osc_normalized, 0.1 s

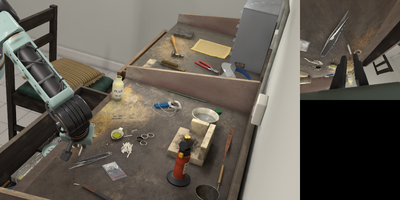R 661 -220 824, -14 52 -84, -96 -27 0, 15. Camera 1096 -1084 1564, -23 84 -50, 93 34 14

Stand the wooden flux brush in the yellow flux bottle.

[-0.002, 0.006, -0.029, 0.000, 0.000, 0.000, 0.64]
